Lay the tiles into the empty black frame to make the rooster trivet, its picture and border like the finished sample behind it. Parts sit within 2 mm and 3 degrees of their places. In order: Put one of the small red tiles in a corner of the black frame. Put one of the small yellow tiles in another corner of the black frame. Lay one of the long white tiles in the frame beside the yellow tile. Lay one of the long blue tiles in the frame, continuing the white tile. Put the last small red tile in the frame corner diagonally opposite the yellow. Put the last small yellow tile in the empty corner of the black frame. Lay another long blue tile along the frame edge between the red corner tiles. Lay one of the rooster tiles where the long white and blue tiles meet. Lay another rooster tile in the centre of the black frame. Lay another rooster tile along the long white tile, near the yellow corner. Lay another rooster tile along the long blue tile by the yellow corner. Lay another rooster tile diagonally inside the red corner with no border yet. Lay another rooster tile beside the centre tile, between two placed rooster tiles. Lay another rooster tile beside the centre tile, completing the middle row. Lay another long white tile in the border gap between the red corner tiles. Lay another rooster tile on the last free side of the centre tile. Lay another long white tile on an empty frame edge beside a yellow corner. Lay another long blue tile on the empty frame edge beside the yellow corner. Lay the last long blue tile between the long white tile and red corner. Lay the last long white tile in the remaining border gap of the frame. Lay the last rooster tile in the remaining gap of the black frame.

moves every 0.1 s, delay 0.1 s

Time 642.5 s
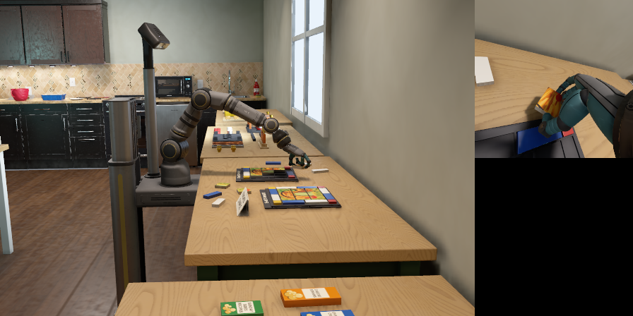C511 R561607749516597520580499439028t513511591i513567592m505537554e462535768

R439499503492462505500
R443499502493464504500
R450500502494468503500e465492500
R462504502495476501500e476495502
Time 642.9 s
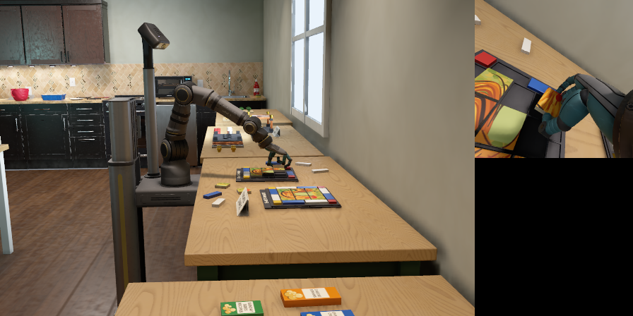C511 R540607750503599514598500479028t513511591i513567592m505538553e445528764

R473508502497483501500e486497501
R486509501499490500500
R494508500
R499505500
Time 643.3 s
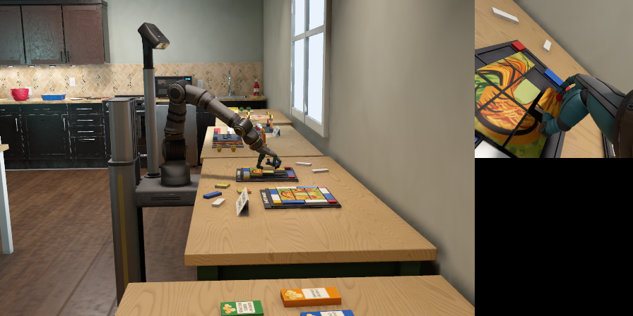C511 R531610750500599510600500499028t513511591i513567592m505538553e439527764

R500503500
R500501500500500501500
hold
hold
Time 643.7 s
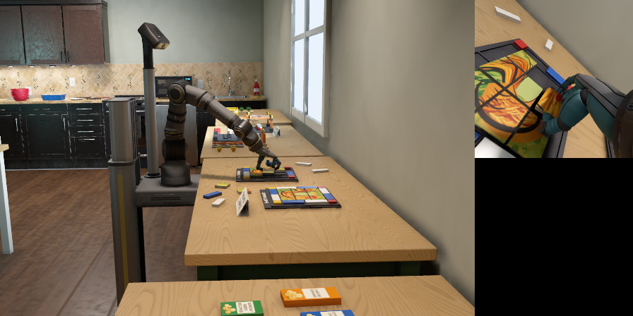C511 R531611750500599511600500500028t513511591i513567592m505538553e439527763

hold
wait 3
R501502500
R501505501500499500500
R501507501
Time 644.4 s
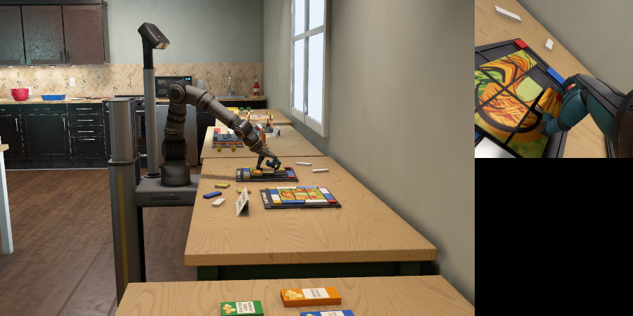C511 R531611750500599510600500500028t513511591i513567592m505538553e439527763

R501507500
R501506500
R500505500
hold
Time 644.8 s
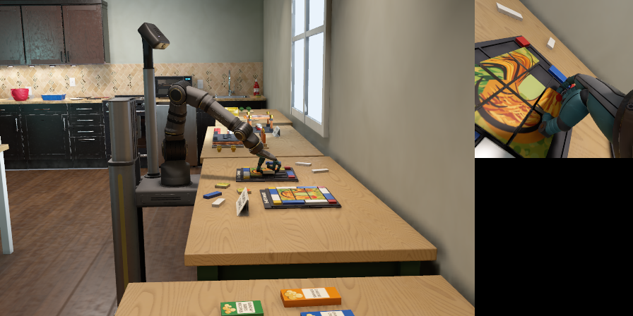C511 R531614751500599510600500500028t513511591i513567592m505538553e440528761

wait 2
Rt500504499i501496499
R501501500t500501500i500498500
R501499500t500499500i500501500
R501497500t499498500
R500491500t499498500i500502500
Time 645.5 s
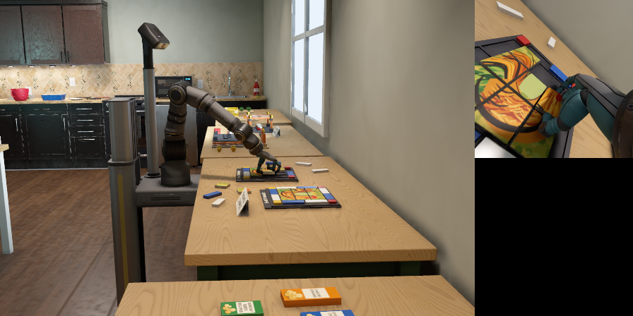C511 R531614751500599510600500500029t513511591i513568592m505538553e440528761

R499486499t500497501i500502501
R497483493m500500501
R493483484501501500500m500499504
R486488471502503500500m500499506
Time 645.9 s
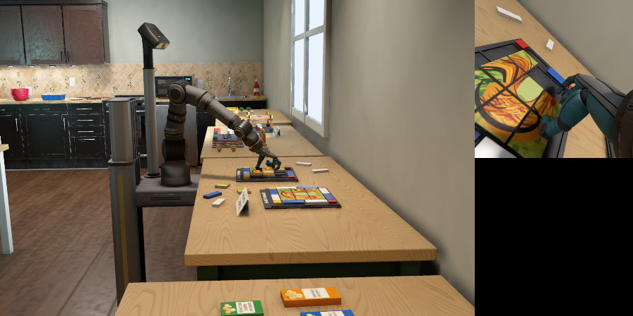C511 R531611751500599510600500500033t513508592i513570592m505538553e439527763

R479494459502504500500m500499506
R473498447502505500500m500500505
R469500439503505500500
R467500434503505500500m500500502
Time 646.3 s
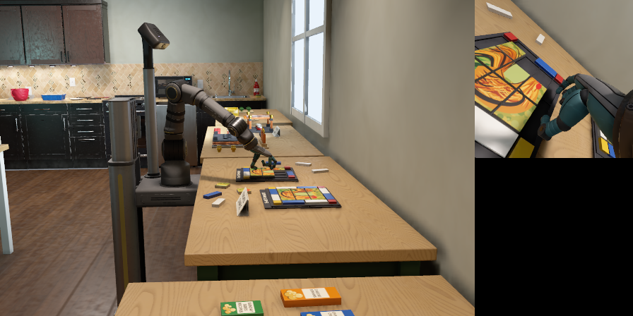C511 R524607737500599512600500496034t513507592i513571593m505536560e436526764

R466500433503506500500
R466500433502506500500
R466500433502506500500e487512468
R466499433502506500500e487515466
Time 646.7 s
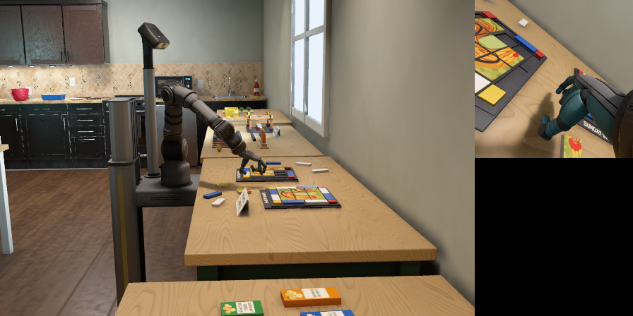C511 R512607714502599516599500489034t513507592i513571593m505536562e433529755

R466495433503506500500
R466483434503506500500
R466472434502506500500
R466476434502506500500
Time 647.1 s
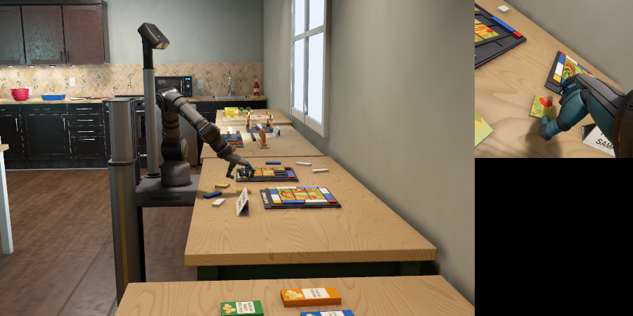C511 R500605691504598520598500483034t513507592i513571593m505536562e429534743

R466487435502506500500
R469497439502506500500
R473501446502505500500
R480510459501504500500
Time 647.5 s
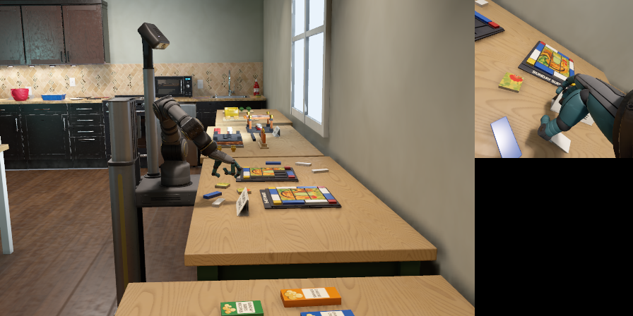C511 R488599668505597522597500476034t513507592i513571593m505536562e428543732

R486521471
R493533485500501499500
R497539494
R500532499
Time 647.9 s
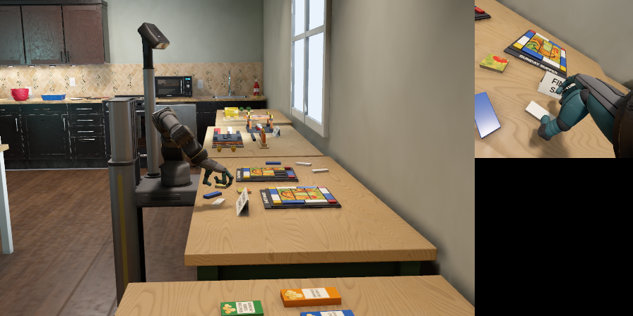C511 R482605656506597524596500472034t513507592i513571593m505536562e428553723

R501520500
R501509500
hold
R501501501
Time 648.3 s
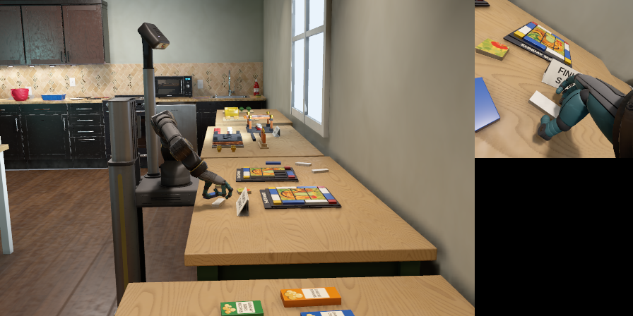C511 R482614656507597524596500472034t513507592i513571593m505536562e427556722

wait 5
R501500501
hold
hold
R501502501t500503498i500497498
R501504501t500506498i500492498
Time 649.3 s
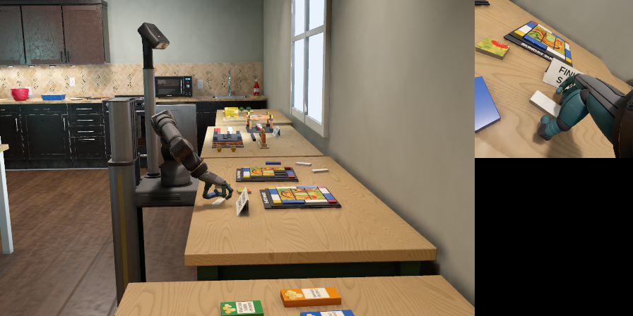C511 R482614656507597523596500472034t513507592i513571593m505536562e427555722

R501506501i500495499
R501507500t500504500i500495500
R501508500t501505500i501496500
R501508500
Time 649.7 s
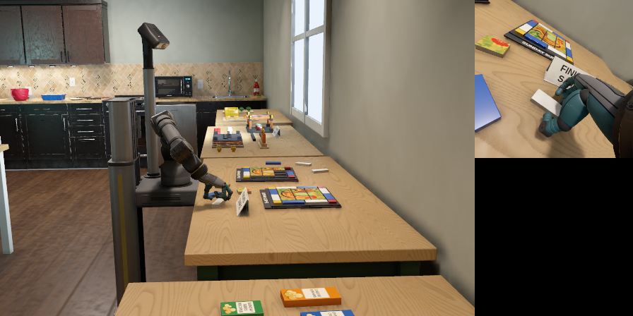C511 R482616656507597523596500472025t513513590i513565591m505536562e427556722

hold
Ri500499500
Rt500499500
Ri500497500m500500499
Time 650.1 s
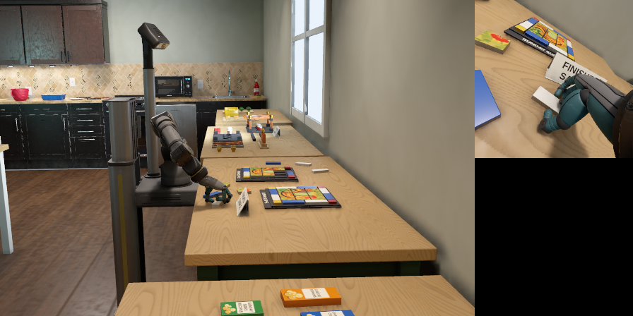C511 R482619656507597523596500472019t514517591i514561591m505536562e427557721

Rt499500500i499500500m500500501
Rt500502500i500499500m500501500
Ri500498500m500500501
Rt501507500i501492500
Rt501512500i501490500
Rt500502499i500499499m500500499
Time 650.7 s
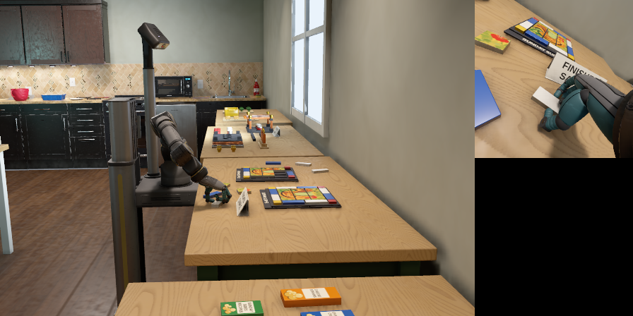C511 R482618656507597523596500472013t514520591i514556592m505536563e427557721

Rt500502498i500498498m500500498
Rt500502498m500500497
R501497501t501504499i501495499m500500497
R501491501t501504499i501495499m500500497
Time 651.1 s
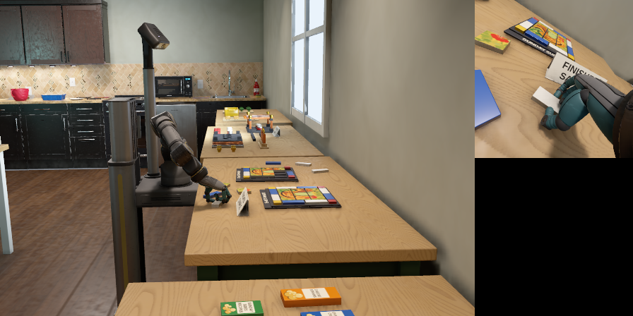C511 R482619656507597523596500472012t514522590i514556591m505536560e427557721

R501472501m500500497
R501454501t500505499
R505448507m500500497
R510455515499499501500
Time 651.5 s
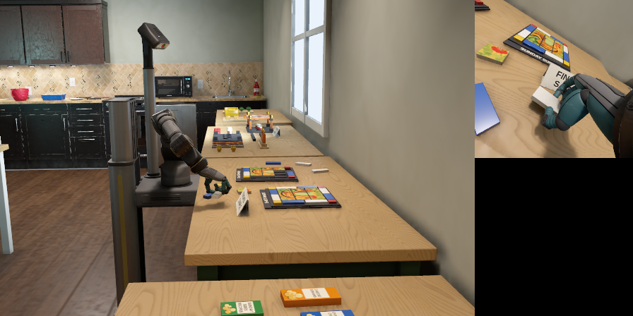C511 R482608656507597523596500472012t514522591i515556592m505536557e427554723

R518472529499498501500
R526486541498497501500m500500498e498470526
R533496553498497501500
R537501561498496501500
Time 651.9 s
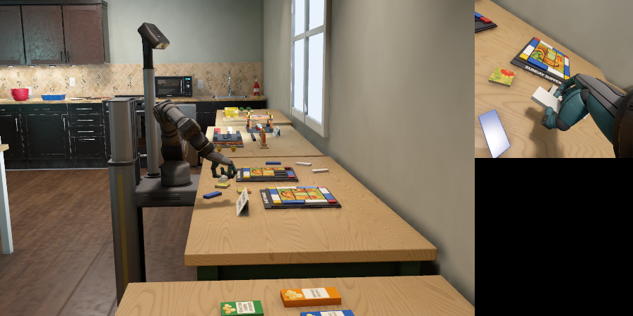C511 R489599667506597522597500474012t514522591i515556592m505537554e428545730

R540515565498495501500m500501499
R540526566498495500500
R541526566498495500500
R541517567497496500500
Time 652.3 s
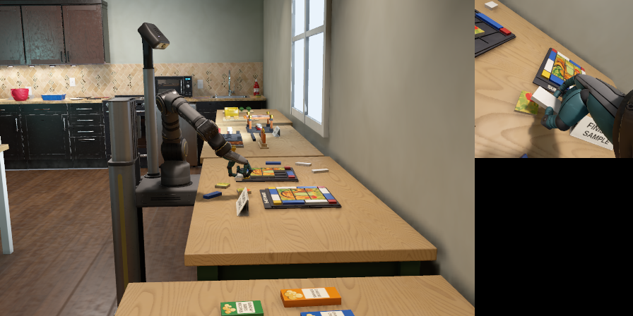C511 R503604689504598519598500480012t514522591i515556592m505537553e430536741

R541507567497496501500
R540502566497496501500
R540500566498495501500
R541500566498495500500
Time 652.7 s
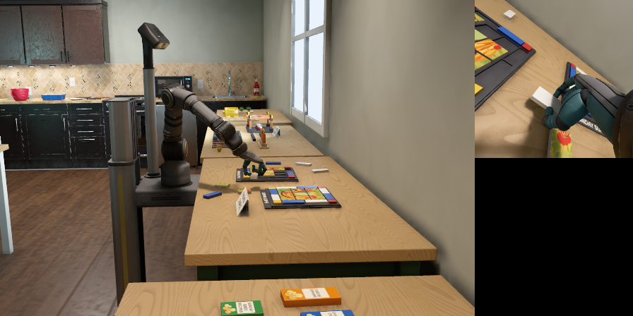C511 R517607712502599515599500485012t514522591i515556592m505537553e434530751

R541500566498495500500
R541499566497495500500
R541499566497496500500
R541499566497496500500
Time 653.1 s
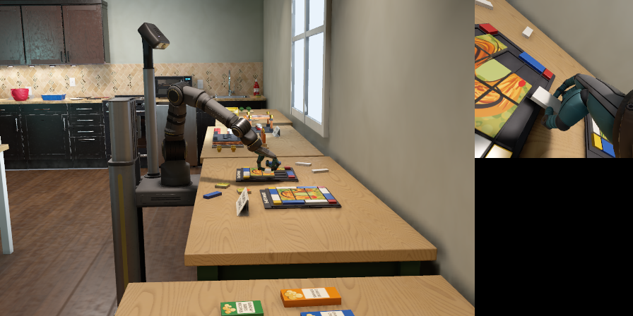C511 R531607735501599512600501491012t514522591i515556592m505537553e439528758

R541499566498496500500
R540500565498495500500
R537500560498496499500
R533500554498496499500
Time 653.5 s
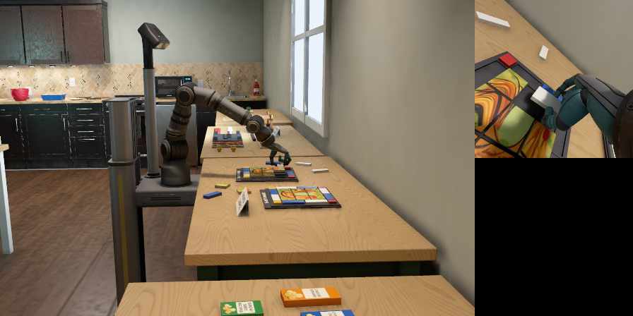C511 R545607758500600509600501496012t514522591i515556592m505537553e447529762

R525503541498497499500
R518506529
R510508516
R504507507
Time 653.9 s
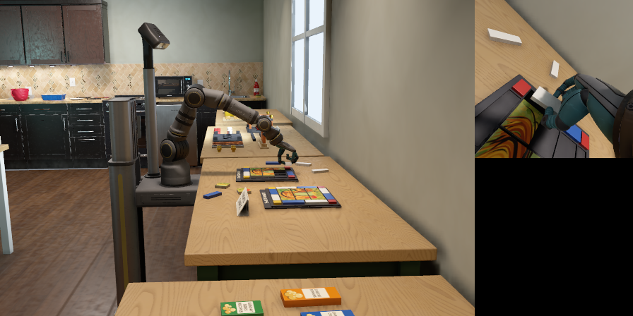C511 R554609772500600507600500499012t514522591i515556592m505537553e455531765

R501505501
R500503499
hold
hold
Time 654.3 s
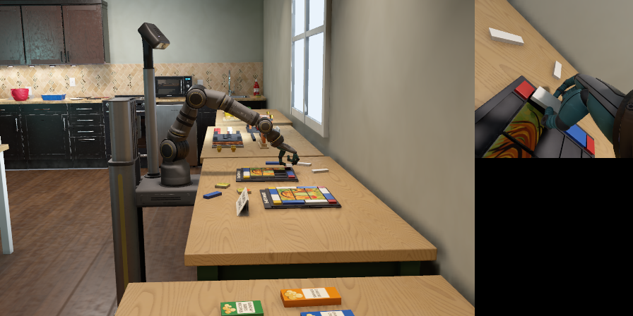C511 R555611773500600507600500499012t514522591i515556592m505537553e457532765

R500500500
hold
hold
hold
hold
R500500499
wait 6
R500502499
R500505499
R500507499
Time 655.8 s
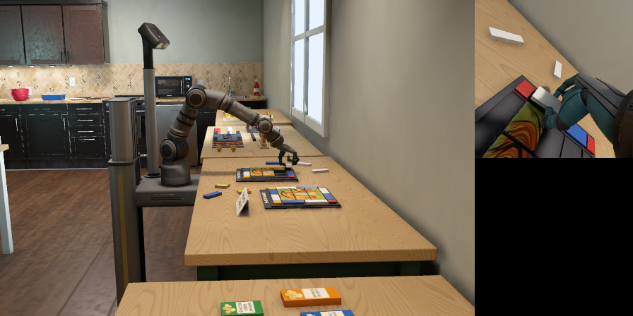C511 R554611773500600507600500499012t514522591i515556592m505537553e457532765

R501507500
R500506500
R500505500
hold
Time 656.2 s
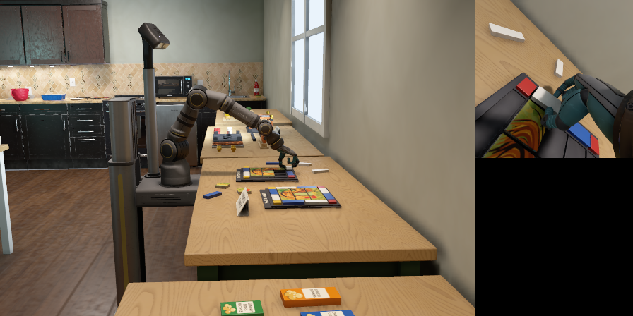C511 R555613773500600507600500499012t514522591i515556592m505537553e458533765

hold
hold
Rt501503499i500496499
R501500500t500501500i500499500
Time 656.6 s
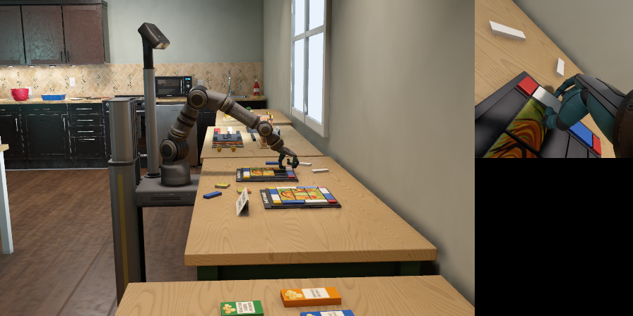C511 R554614773500600507600500499012t514522591i515556592m505537553e458533765

R501499500t500499500i500501500
R500496500t499498500i500501500
R500491499t499498500i500502500
R500486498t500497500i500502500
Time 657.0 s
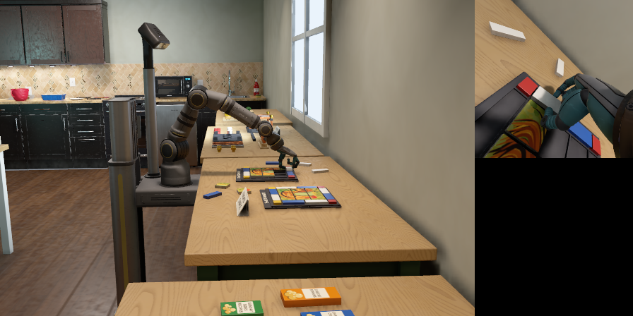C511 R555614773500600507600500499015t514520591i514558592m505537553e458533765

R498483494501501500500t500495500i500506500m500500502
R496483488502502500500t499490500i499511499m500500505
R492488477503504500500t499490501i499511500
R488494466504505500500m500500505
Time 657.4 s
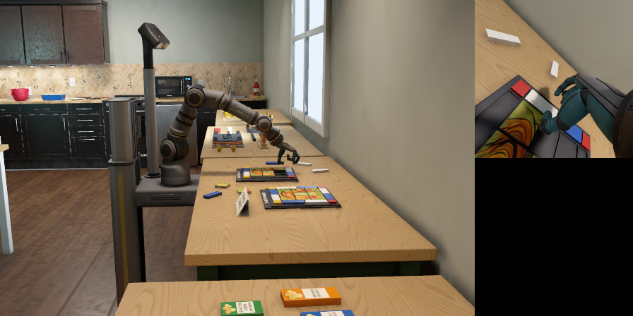C511 R554608770500600508600500498026t513513591i514566592m505537556e455532765

R481498454506506500500i499503501m500500504
R475500445507507500500m500499504e479498480
R466500439507507500500e474498480
R458500437507507500500
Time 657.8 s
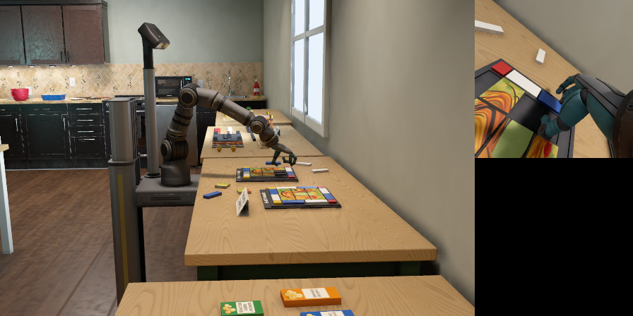C511 R547607754502599515600500490033t513508592i513571593m505537561e450531760

R448500437507508499500
R440500439507508499500
R431500444507508499500
R425500451507507499500
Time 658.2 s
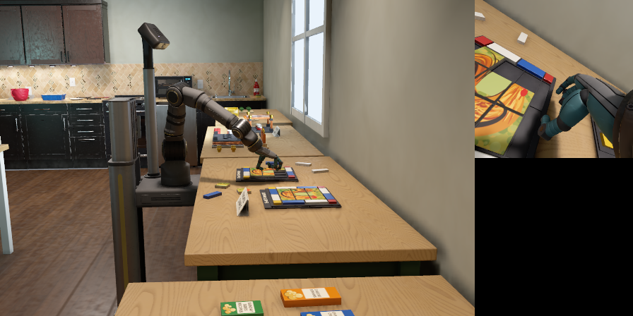C511 R528607733505597523598500481033t513508592i513571593m505536562e438529756

R420500460507508499500
R419501468507508499500
R425505477506507499500
R436510485506506499500
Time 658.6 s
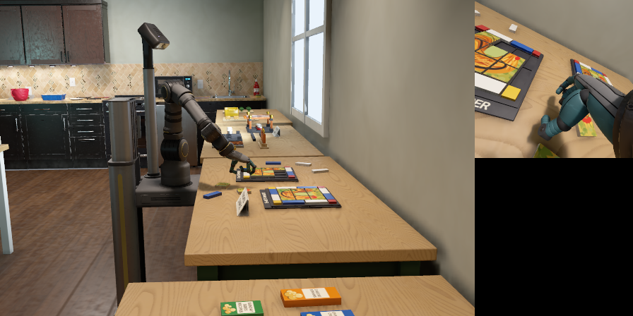C511 R501607720509595531596500472033t513508592i513571593m505536562e432526765

R452513491505504499500
R467515495503503500500
R482513497502502500500
R493510499
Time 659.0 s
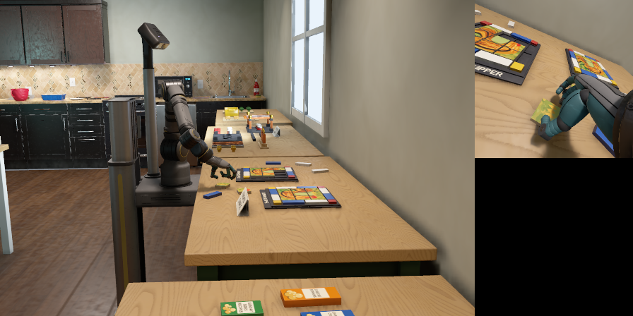C511 R484612717513593535594500467033t513508592i513571593m505536562e430526767

R498506499
R500504500
hold
hold
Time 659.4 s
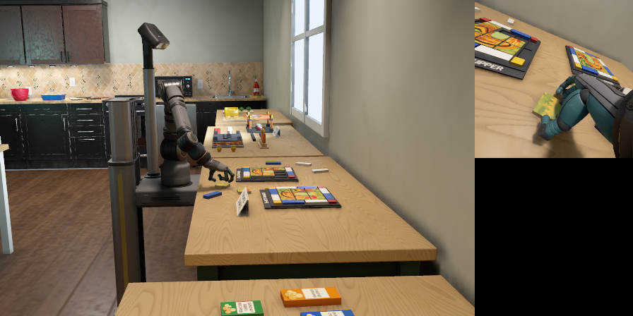C511 R483614717513593536594500466033t513508592i513571593m505536562e429526765

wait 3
R501505500500499500500
R502509500500498500500
R501512500
R501510499
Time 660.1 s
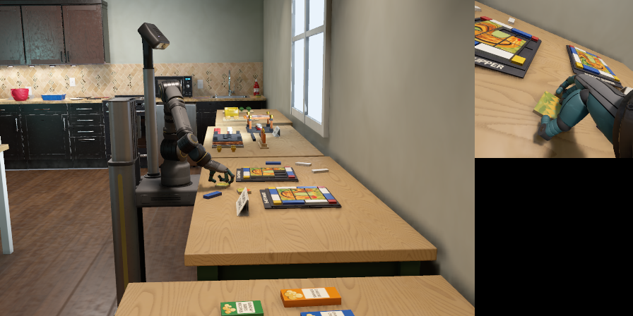C511 R483616717512593536594500467033t513508592i513571593m505536562e428526764

hold
R501503500
hold
hold
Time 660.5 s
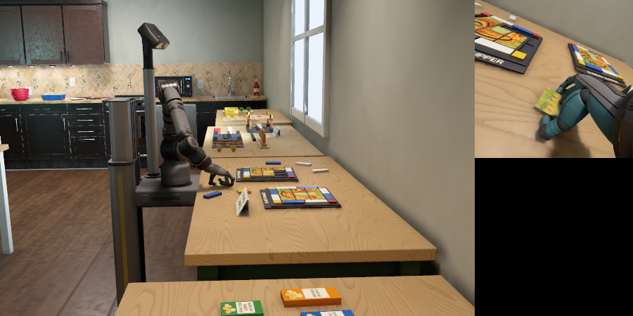C511 R483618716512593536595500468033t513508592i513571593m505536562e427527761

hold
Rt500503499i500497499
Rt501509499i501492499
Rt500505500i500499500
Rt500502500i500498500m500500499
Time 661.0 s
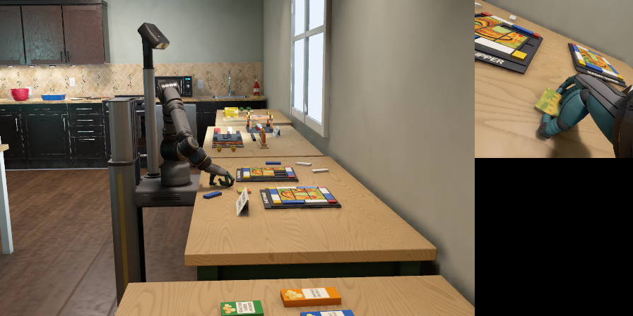C511 R483619717512593536595500468028t513511591i513568592m505536562e427527761

R500499500t500503499i501497499m500500497
R500497500
R502493499t500504499i501495498m500500497
R508487497499503501500m500500497
R516481494498506501500t500506499i500494498
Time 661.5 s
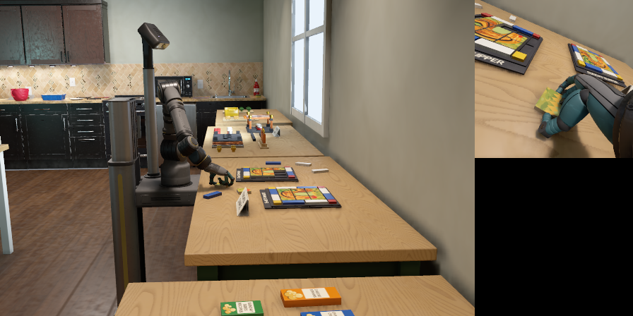C511 R483618717512593536595500468028t513511591i513568592m505536559e428527762

R530478490497511501500m500500497
R545478488497515501500
R563482490497520502500
R575487495496522503500m500500498
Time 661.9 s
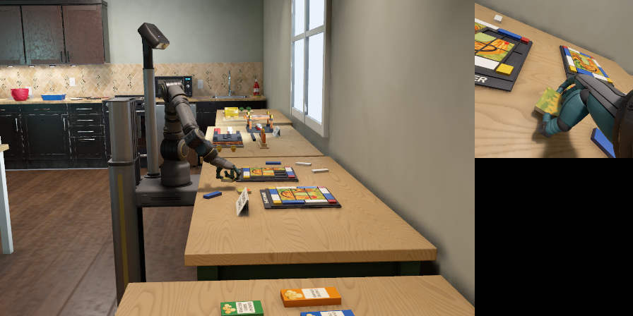C511 R492611713514594532590501457028t513512591i513567591m505536556e431526766

R575492505496521502500
R567495513496519501500
R560497519496516501500t501505499m500501499
R555499524496515501500
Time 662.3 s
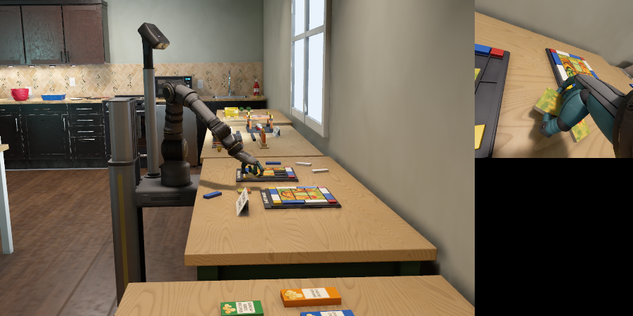C511 R517608713518595524577502436028t513512591i513568591m505536554e434527763

R551499530497515502500
R548499535497516502500
R545499541497517502500
R544499551496520503500
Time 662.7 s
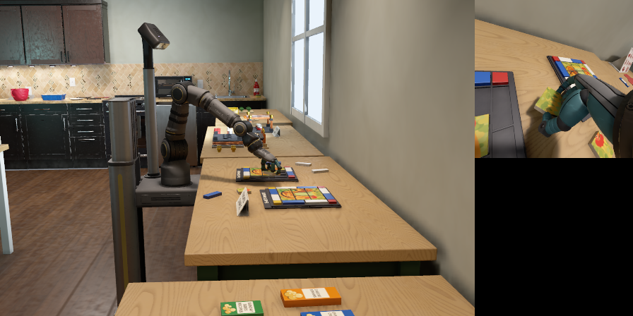C511 R535608723518597518564502424028t514512591i513568591m505537553e444528764

R539499559496523503500
R529498562496525504500
R516498559497526504500e527510515
R503499553498526504500
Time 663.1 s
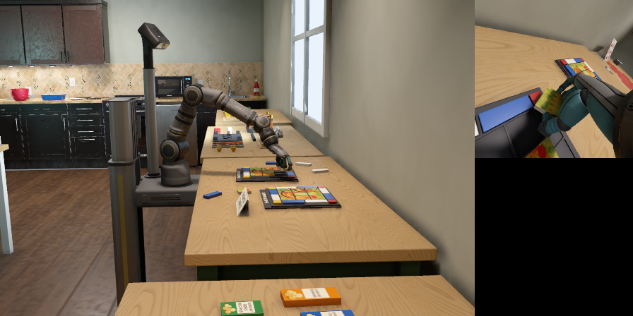C511 R548607741517598509543501410028t514512591i513568591m505537553e455531770

R495500544498525505500
R489500535499522505500
R488501526499519505500
R489505517500514503500
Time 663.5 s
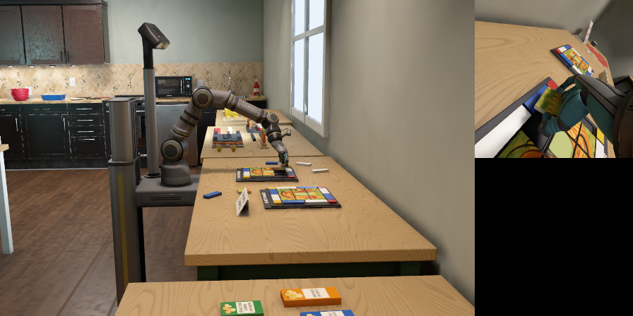C511 R548607758513599502514500401028t514512591i513568591m505537553e462534774

R492508511500510502500
R496509505
R498507501
R500505500
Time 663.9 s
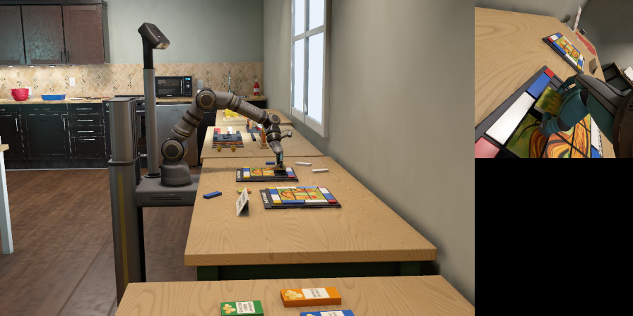C511 R545609763511599500500500400028t514512591i513568591m505537553e465535776

hold
hold
R500500499
hold
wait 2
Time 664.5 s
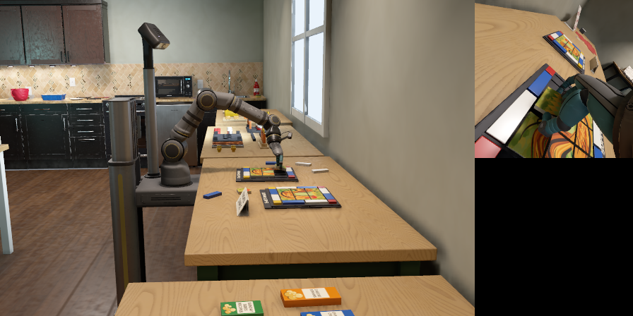C511 R545611763511599500499500400028t514512591i513568591m505537553e465536776

hold
hold
Rt499505499i501494499
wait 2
R500502500500499500500
R500504500500498500500
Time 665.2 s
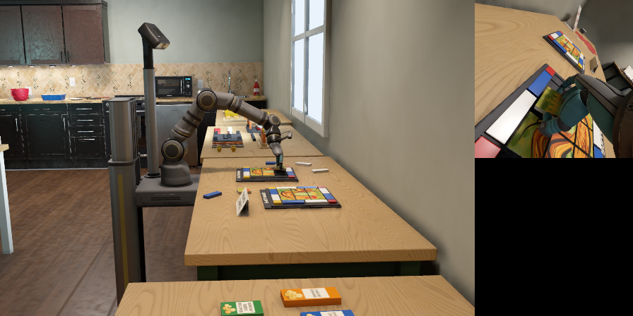C511 R545611763511599500499500400028t513512591i513568591m505537553e465536776

R500506500
R500506499
R500506499
R500505499
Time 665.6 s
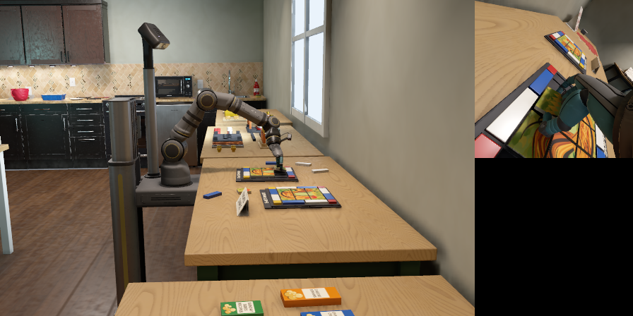C511 R545613763511599500501500400028t513512591i513568591m505537553e466536776

hold
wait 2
R500500500t500504499i501496499
Rt500501500i500498500
R500499500t500499500i500501500
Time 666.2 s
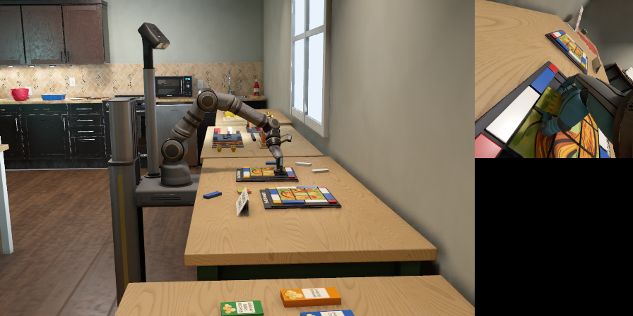C511 R545614763511599500501500400028t513512591i513568591m505537553e466536776

R500496500t499498500
R500491500t500498500i500502501
R501486500500499500500t500498501i500502502
R507483501500498499500t500498501
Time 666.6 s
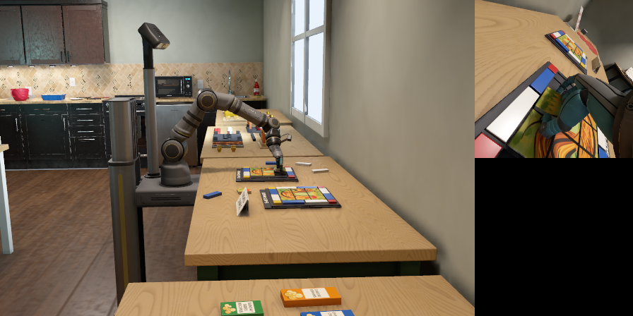C511 R545613763511599500501500400031t512510591i513570592m505537553e466536776

R515483504500497498500t500498501m500499504
R527488509501495496500i500499500m500499506
R538494513501494493500m500499506
R549499516501491491500m500500505
